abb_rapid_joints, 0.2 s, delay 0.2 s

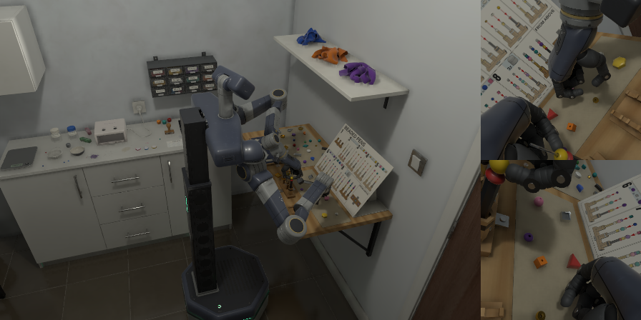R joints 67 63 -91 106 78 -62 -25, 440 -167 889, 0 0 -100, 51 86 0, 10, tips 17 29 107, 18 65 108, 7 44 75, -10 40 66, -22 39 59. L joints 4 100 -101 119 56 -80 102, 344 -65 965, 0 0 -100, -94 34 -1, 3, tips 18 -33 107, 18 -58 108, 7 -43 68, -10 -41 61, -21 -40 55. Torso joints 573. Base. Camera -297 -1358 2062, 23 79 -57, 96 -28 0
T_ROB_R: MoveAbsJ [67.3,62.9,-91.1,105.5,78.4,-61.7,-25.4], vmax, fine, tool0;
T_ROB_R: g_MoveTo 10.4;
T_ROB_R: Set_thumb [17.3,29.0,106.5];
T_ROB_R: Set_index [17.8,64.9,107.7];
T_ROB_R: Set_middle [6.6,43.8,74.5];
T_ROB_R: Set_ring [-9.6,40.4,65.8];
T_ROB_R: Set_little [-21.6,39.3,59.5];
T_ROB_L: MoveAbsJ [3.5,100.1,-101.5,118.5,55.6,-80.3,101.8], vmax, fine, tool0;
T_ROB_L: g_MoveTo 3.0;
T_ROB_L: Set_thumb [17.7,-32.9,106.8];
T_ROB_L: Set_index [18.3,-58.4,107.8];
T_ROB_L: Set_middle [6.5,-43.4,68.4];
T_ROB_L: Set_ring [-9.8,-41.2,60.7];
T_ROB_L: Set_little [-21.3,-40.4,55.4];
Set_torso [572.9];
Set_base [0.0,0.0,0.0];

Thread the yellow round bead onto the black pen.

T_ROB_R: g_MoveTo 10.6;
T_ROB_R: Set_thumb [17.4,28.3,106.6];
T_ROB_R: Set_index [17.8,64.8,107.7];
T_ROB_R: Set_middle [6.6,43.8,74.7];
T_ROB_R: Set_ring [-9.7,39.9,65.7];
T_ROB_R: Set_little [-20.9,38.8,59.2];
T_ROB_L: MoveAbsJ [3.5,100.1,-101.5,118.5,55.5,-80.4,101.8], vmax, fine, tool0;
T_ROB_L: g_MoveTo 8.0;
T_ROB_L: Set_thumb [17.7,-28.6,107.5];
T_ROB_L: Set_index [17.5,-62.4,107.9];
T_ROB_L: Set_middle [6.5,-43.5,68.9];
T_ROB_L: Set_ring [-9.8,-41.3,60.8];
T_ROB_L: Set_little [-21.0,-40.5,55.4];
